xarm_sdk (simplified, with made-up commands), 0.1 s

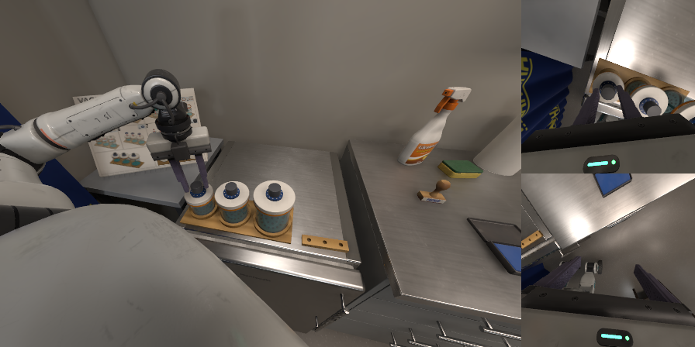R 400 -300 245, 0 0 -100, -11 -99 0, 128. L 282 424 118, 0 0 -100, 84 -54 0, 43. Base. Head 40 42. Camera 134 54 479, 57 48 -67, 64 -76 0
right.set_servo_cartesian([400.0, -300.2, 245.0, -179.8, -0.1, -6.3])
right.set_gripper_position(850)
left.set_servo_cartesian([282.2, 423.6, 118.0, -179.9, -0.1, 57.0])
left.set_gripper_position(285)
base.move(0.0, 0.0, 0.0)
head.move(40.1, 42.0)

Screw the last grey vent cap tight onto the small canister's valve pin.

right.set_servo_cartesian([400.0, -300.5, 245.1, -179.8, -0.1, -6.3])
left.set_servo_cartesian([282.2, 423.4, 117.7, -179.9, -0.1, 83.5])
base.move(-0.1, 0.0, 0.0)
head.move(40.0, 42.0)
